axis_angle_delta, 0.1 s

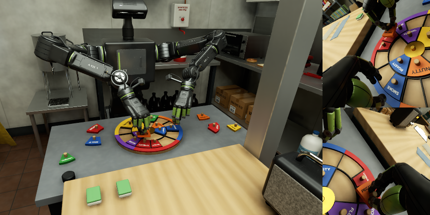R 529 -60 75, 5 1 -100, 89 46 5, 4, tips 15 36 124, 24 55 126, 6 54 125, -10 42 57, -22 41 52. L 481 125 67, 4 -3 -100, -75 66 -5, 28, tips 15 -25 124, 24 -68 125, 6 -68 125, -10 -40 65, -21 -38 59. Base. Camera 1225 -246 522, -84 32 -43, 34 94 3

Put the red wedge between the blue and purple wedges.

right position: -1.8 2.7 -0.1; rotation: 0.01 0.11 0.99 3.1; gripper: 0.0; thumb: 0.1 0.7 -0.2; index: -0.1 -0.4 -0.2; middle: 0.0 -0.3 -0.1; ring: 0.0 0.0 0.0; little: 0.0 0.0 0.0
left position: 0.6 3.2 0.0; rotation: 0.08 0.01 -1.00 7.0; gripper: 2.8; thumb: 0.0 0.0 0.0; index: 0.0 0.0 0.0; middle: 0.0 0.0 0.0; ring: 0.0 0.0 0.1; little: 0.0 0.0 0.0
base: 0.0 0.0 0.0
